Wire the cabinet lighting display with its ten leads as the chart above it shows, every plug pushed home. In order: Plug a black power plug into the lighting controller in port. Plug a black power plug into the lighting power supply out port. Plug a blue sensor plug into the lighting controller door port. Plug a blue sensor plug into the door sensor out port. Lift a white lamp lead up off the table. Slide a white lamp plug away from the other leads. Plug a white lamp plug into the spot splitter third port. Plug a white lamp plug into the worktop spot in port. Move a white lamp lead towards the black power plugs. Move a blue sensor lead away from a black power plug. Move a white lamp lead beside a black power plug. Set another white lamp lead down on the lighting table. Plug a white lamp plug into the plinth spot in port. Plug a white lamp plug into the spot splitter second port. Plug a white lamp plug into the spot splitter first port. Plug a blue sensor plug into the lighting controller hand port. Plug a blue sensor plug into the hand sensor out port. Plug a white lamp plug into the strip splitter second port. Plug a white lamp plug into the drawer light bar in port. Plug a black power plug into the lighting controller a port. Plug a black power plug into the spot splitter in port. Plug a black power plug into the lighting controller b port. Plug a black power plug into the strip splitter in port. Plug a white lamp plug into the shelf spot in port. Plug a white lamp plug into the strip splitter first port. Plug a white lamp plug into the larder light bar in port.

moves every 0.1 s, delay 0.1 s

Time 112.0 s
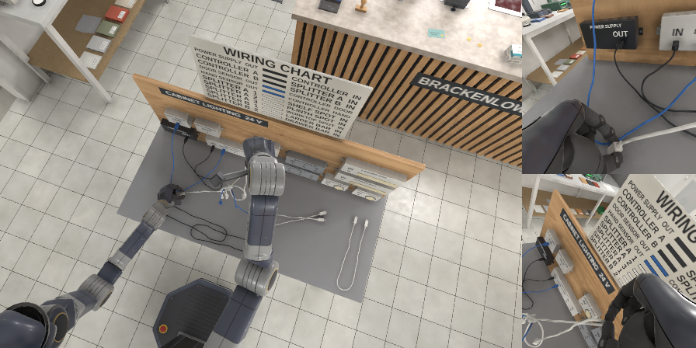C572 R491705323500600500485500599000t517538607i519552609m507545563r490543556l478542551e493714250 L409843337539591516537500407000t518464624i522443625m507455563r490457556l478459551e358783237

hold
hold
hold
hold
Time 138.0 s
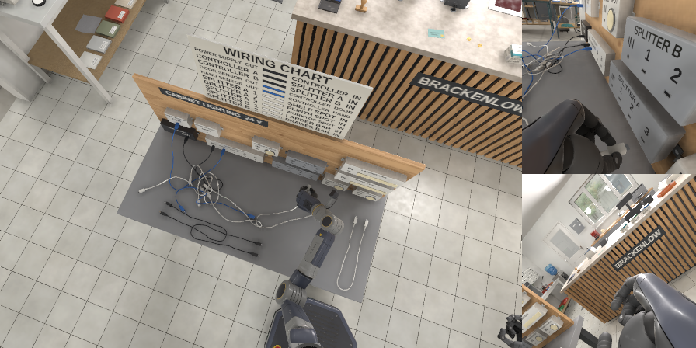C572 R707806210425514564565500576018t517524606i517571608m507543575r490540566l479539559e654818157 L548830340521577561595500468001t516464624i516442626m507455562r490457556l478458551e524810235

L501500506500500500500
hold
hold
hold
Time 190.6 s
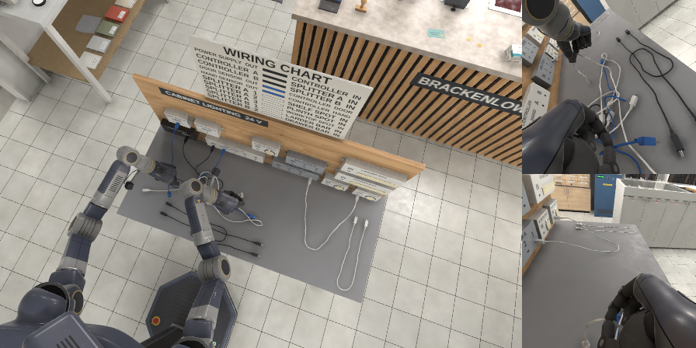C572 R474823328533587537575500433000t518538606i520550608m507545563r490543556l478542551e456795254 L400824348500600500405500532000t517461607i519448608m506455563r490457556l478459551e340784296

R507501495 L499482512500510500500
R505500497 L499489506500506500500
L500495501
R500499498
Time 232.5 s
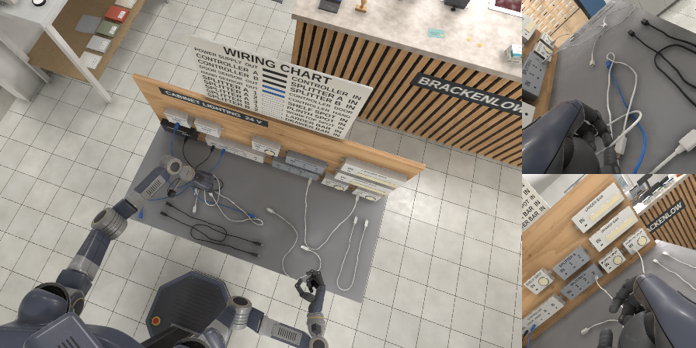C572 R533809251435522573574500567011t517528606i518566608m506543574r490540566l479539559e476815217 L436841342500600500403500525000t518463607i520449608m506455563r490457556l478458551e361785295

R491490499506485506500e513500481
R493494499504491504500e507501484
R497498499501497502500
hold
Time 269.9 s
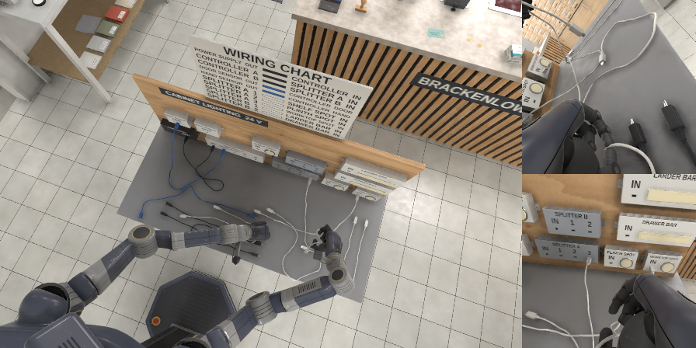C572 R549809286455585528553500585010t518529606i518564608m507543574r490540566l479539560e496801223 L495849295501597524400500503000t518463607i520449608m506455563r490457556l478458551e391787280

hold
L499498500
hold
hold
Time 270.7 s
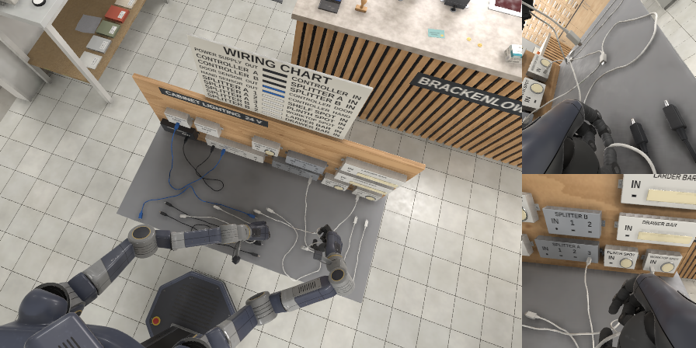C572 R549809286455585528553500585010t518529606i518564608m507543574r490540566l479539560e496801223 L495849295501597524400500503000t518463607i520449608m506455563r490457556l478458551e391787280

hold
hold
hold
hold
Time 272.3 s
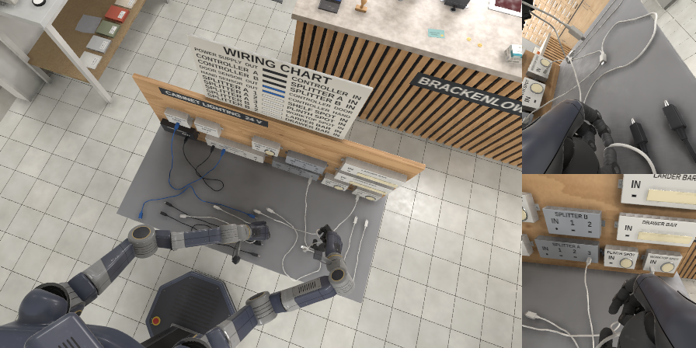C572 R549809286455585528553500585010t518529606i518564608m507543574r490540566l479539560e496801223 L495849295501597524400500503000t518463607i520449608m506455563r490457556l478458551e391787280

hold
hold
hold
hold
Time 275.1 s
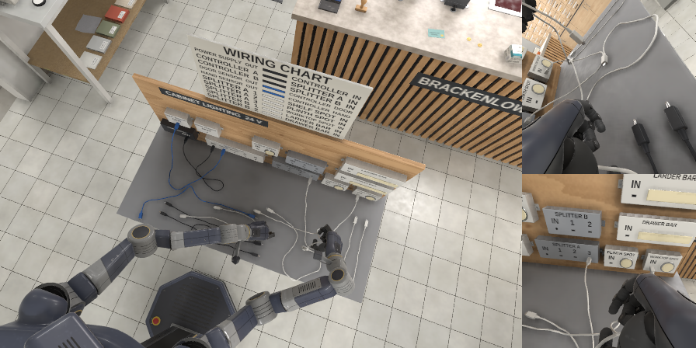C572 R549809286455585528553500585010t518529606i518564608m507543574r490540566l479539560e496801223 L495847295501597524400500504029t515484607i516422607m506456574r490460566l479461558e391787280

L497484499
L495476499
L491471499e493491511
L483467498e486492515
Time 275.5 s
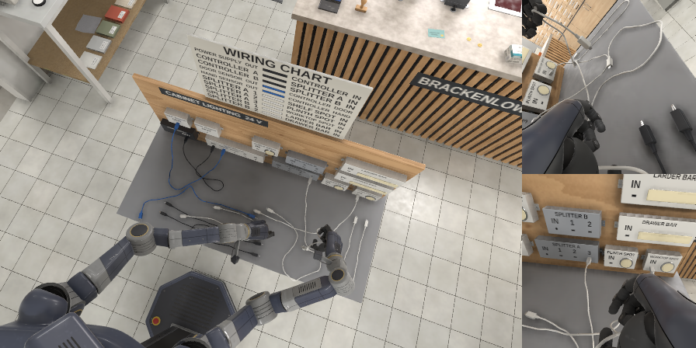C572 R549809286455585528553500585010t518529606i518564608m507543574r490540566l479539560e496801223 L494840295501597524400500504029t516483607i516422607m506456574r490460566l478461559e389785284

L477466496e481496515
L473469495e479498514
L473472496
L477477496
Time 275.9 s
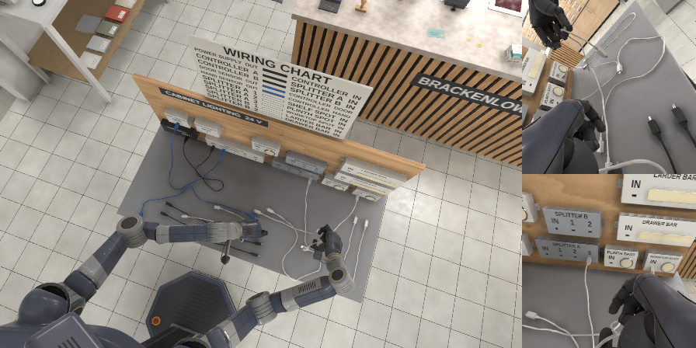C572 R549809286455585528553500585010t518529606i518564608m507543574r490540566l479539560e496801223 L484826294502597524400501503029t516483607i516422607m506456574r490460566l478461559e379784290

L482483497
L490490498
L496496499
hold
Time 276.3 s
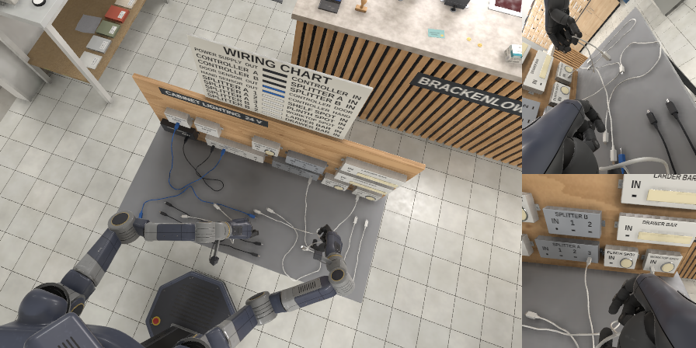C572 R549809286455585528553500585010t518529606i518564608m507543574r490540566l479539560e496801223 L478820293501597524400500503029t516483607i516422607m506456574r490460566l478461559e375783292

hold
hold
hold
hold
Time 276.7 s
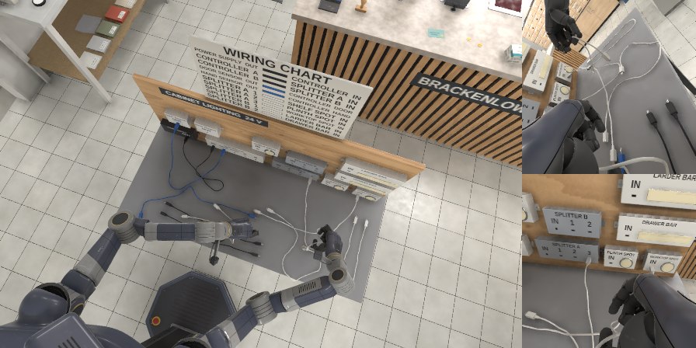C572 R549809286455585528553500585010t518529606i518564608m507543574r490540566l479539560e496801223 L478820293501597524400500503029t516483607i516422607m506456574r490460566l478461559e376783292

hold
hold
L506510500
L513521501
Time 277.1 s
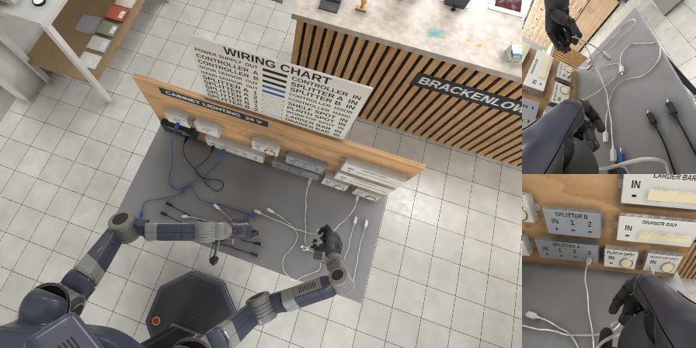C572 R549809286455585528553500585010t518529606i518564608m507543574r490540566l479539560e496801223 L479820293501597524400500503029t516483607i516422607m506456574r490460566l478461559e377784291

L520531502
L524536502
L521537502
L517533502
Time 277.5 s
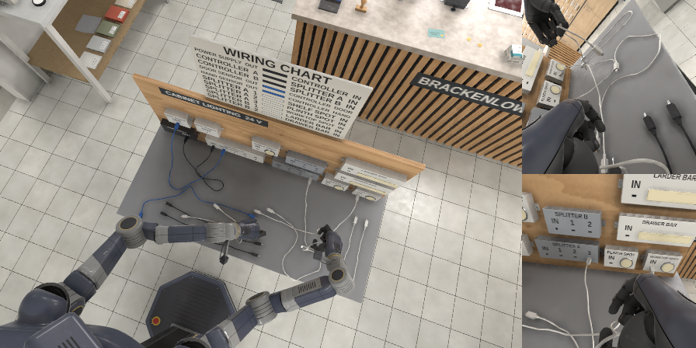C572 R549809286455585528553500585010t518529606i518564608m507543574r490540566l479539560e496801223 L488835294500597524400499504029t516483607i516422607m506456574r490460566l478461559e385786285

L512526501e515500490
L507519500t499504503i499497504
L502509500t499508511i499489516
Lt499515516i499486517
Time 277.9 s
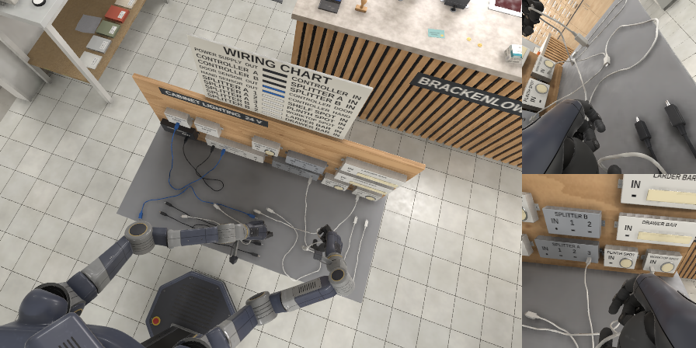C572 R549809286455585528553500585010t518529606i518564608m507543574r490540566l479539560e496801223 L493845295500597524400500503032t516485609i515420610m506456574r490460566l478461559e389787282

Lt499513514
Lt501509507i501494504
Lt501504502
Lt501502500
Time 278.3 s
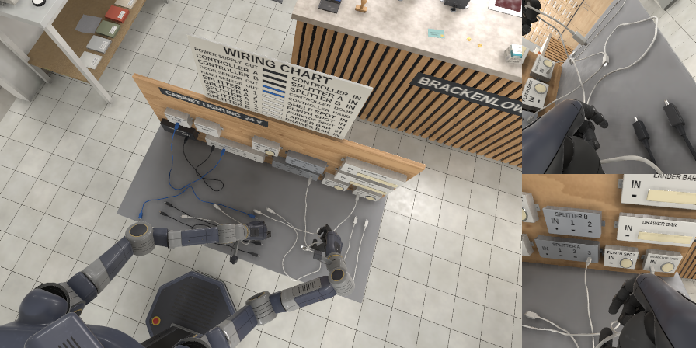C572 R549809286455585528553500585010t518529606i518564608m507543574r490540566l479539560e496801223 L493846295501597524400500503054t515500624i515406625m506456574r490460566l478461559e389787282

hold
L498498500t499501500
L497490500
L494480500
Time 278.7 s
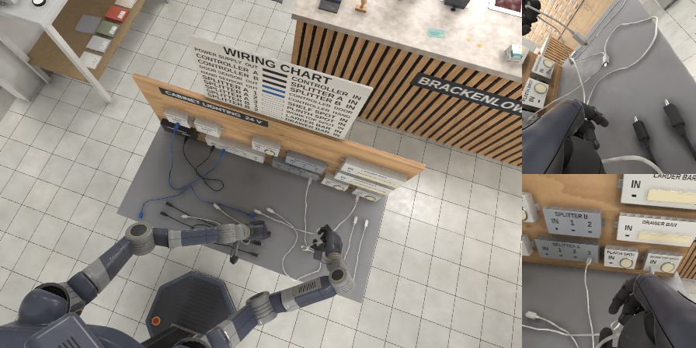C572 R549809286455585528553500585010t518529606i518564608m507543574r490540566l479539560e496801223 L493845295501597524400500503056t515502624i515405626m506456574r490460566l478461559e389786282

L489471500
L485464500
L481460498
L478459496e485490514
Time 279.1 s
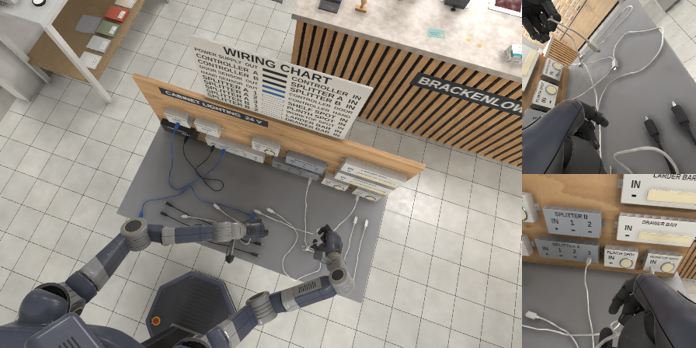C572 R549809286455585528553500585010t518529606i518564608m507543574r490540566l479539560e496801223 L489832295501597524400500503056t515502625i515405626m506456574r490460566l478461559e383784288

L480465496e487490512
L484474497e492492509
R499499499 L491486498
hold
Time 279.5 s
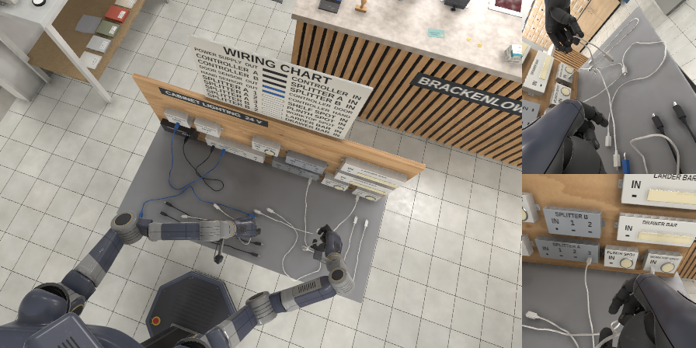C572 R549809286455585528553500585010t518529606i518564608m507543574r490540566l479539560e496801223 L481818294501597524400501503056t515502625i515405626m506456574r490460566l478461559e378781292

hold
L499499499
hold
hold
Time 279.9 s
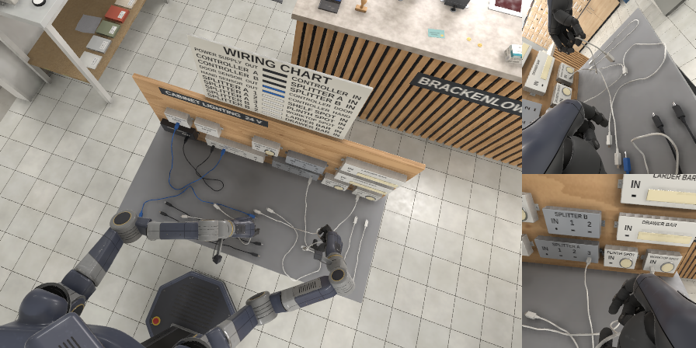C572 R549809286455585528553500585010t518529606i518564608m507543574r490540566l479539560e496801223 L481818294501597524400500503056t515502625i515405626m506456574r490460566l478461559e378781292

B501500500
B507497500
B519492500
B531487499
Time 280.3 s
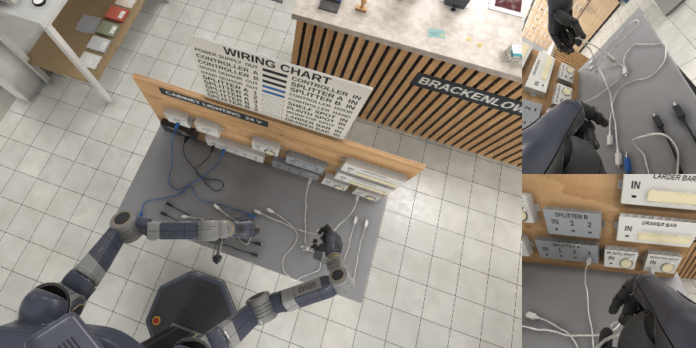C572 R550809287455585528553499585010t518529606i518564608m507543574r490540566l479539560e498801226 L482817295501597524400500503056t515502625i515405626m506456574r490460566l478461559e381781295

B538484499
B539483499
B535485499
B525490499
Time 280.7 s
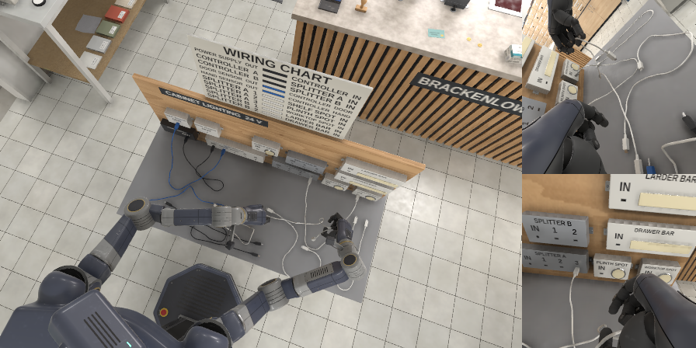C572 R564810301455585528553500585010t518529606i518564608m507543574r490540566l479539560e511801239 L496819310501597524400500504056t515502625i515405626m506456574r490460566l478461559e393781308

B512496500
hold
hold
hold
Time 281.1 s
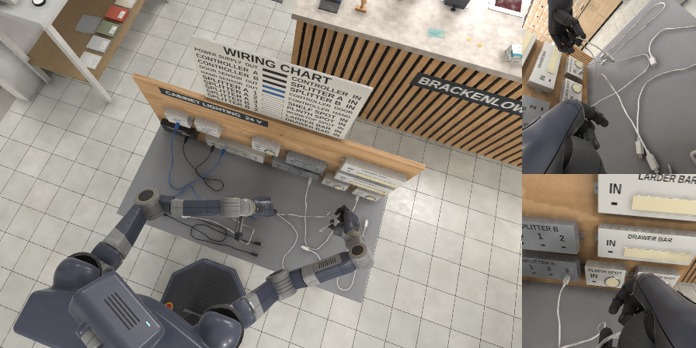C572 R566809304455585528553500585010t518529606i518564608m507543574r490540566l479539560e512801241 L498818312501597524400500504056t515502625i515405626m506456574r490460566l478461559e395781311

hold
hold
hold
hold
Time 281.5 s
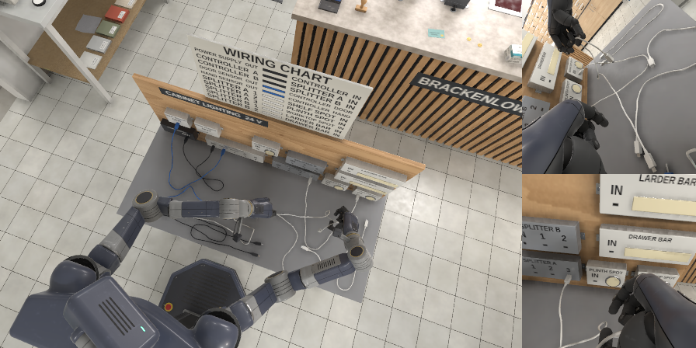C572 R566810304455585528553500585010t518529606i518564608m507543574r490540566l479539560e513801241 L498818313501597524400500504056t515502625i515405626m506456574r490460566l478461559e395781310

hold
hold
hold
hold
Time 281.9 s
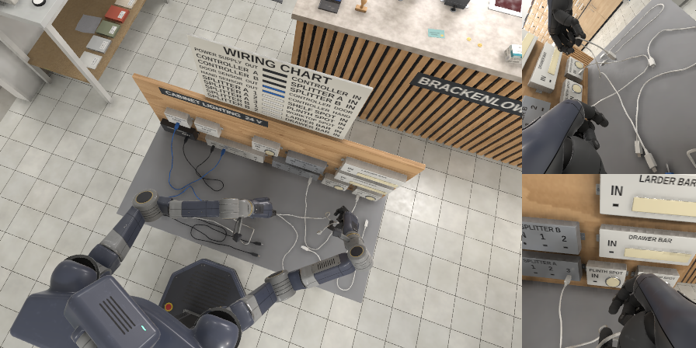C572 R566809304455585528553500585010t518529606i518564608m507543574r490540566l479539560e512801241 L498818312501597524400500504056t515502625i515405626m506456574r490460566l478461559e395781310

hold
hold
hold
hold
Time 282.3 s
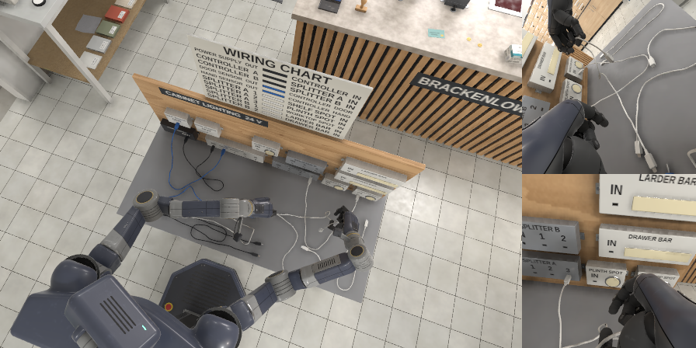C572 R566809304455585528553500585010t518529606i518564608m507543574r490540566l479539560e512801241 L498818313501597524400500504056t515502625i515405626m506456574r490460566l478461559e395781310

hold
hold
hold
hold
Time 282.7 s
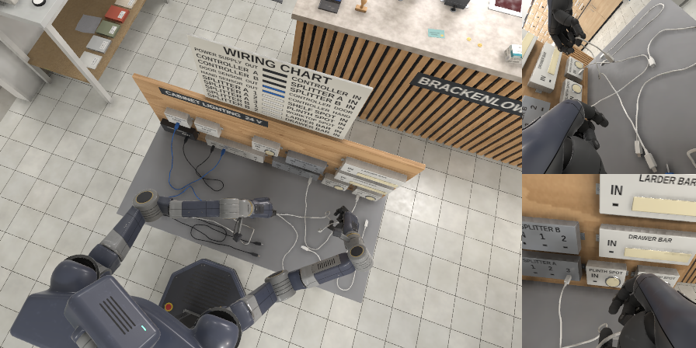C572 R566809304455585528553500585010t518529606i518564608m507543574r490540566l479539560e512801241 L498818313501597524400500504056t515502625i515405626m506456574r490460566l478461559e395781310

hold
hold
hold
hold
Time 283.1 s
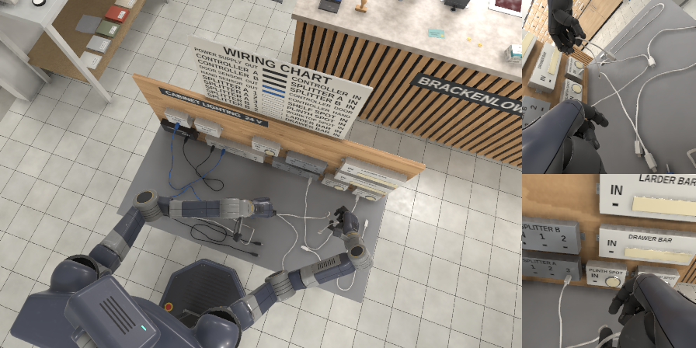C572 R566809304455585528553500585010t518529606i518564608m507543574r490540566l479539560e512801241 L498818313501597524400500504056t515502625i515405626m506456574r490460566l478461559e395781310

hold
hold
hold
hold
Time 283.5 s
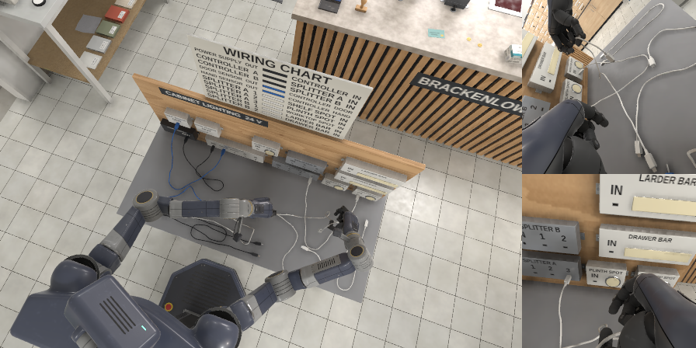C572 R566809304455585528553500585010t518529606i518564608m507543574r490540566l479539560e512801241 L498818313501597524400500504056t515502625i515405626m506456574r490460566l478461559e395781310

hold
hold
hold
hold
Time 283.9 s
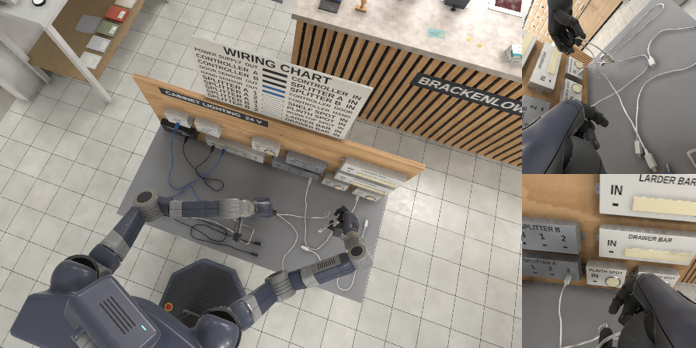C572 R566809304455585528553500585010t518529606i518564608m507543574r490540566l479539560e512801241 L498818313501597524400500504056t515502625i515405626m506456574r490460566l478461559e395781310

hold
hold
hold
hold
